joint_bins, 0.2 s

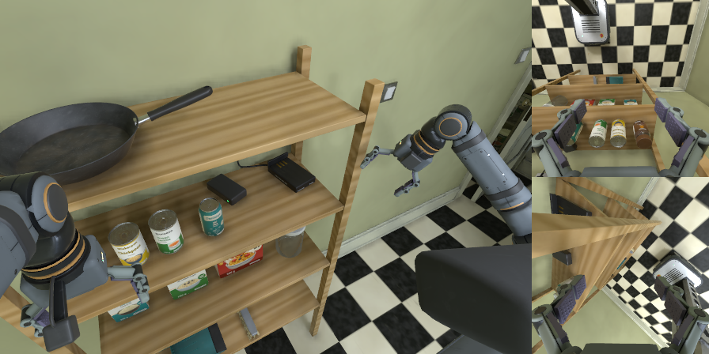R joints 30 61 109 82 -101 -98, 504 -338 183, 35 31 -88, -75 -47 -46, 106. L joints 4 145 111 144 -77 12, 402 337 272, 0 0 -100, 0 100 0, 106. Torso joints 886. Camera 115 210 709, 67 -35 -65, -46 -89 -1

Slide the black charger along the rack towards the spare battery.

127 103 135 96 128 149 255 128 128 128 128 128 128 255 128
